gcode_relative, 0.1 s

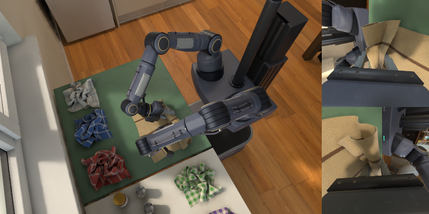R 412 38 842, -78 26 -56, -58 2 82, 26. L 418 125 843, -80 -21 -55, 57 -2 -82, 52. Base. Camera 651 490 1867, -19 -44 -88, -90 44 -3

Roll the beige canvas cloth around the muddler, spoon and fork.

T1 G91 G1 X0.0 Y0.0 Z0.0 A0.0 B0.0 C0.0 S17.3
T2 G91 G1 X4.1 Y0.1 Z3.9 A0.5 B-0.5 C0.0 S51.8
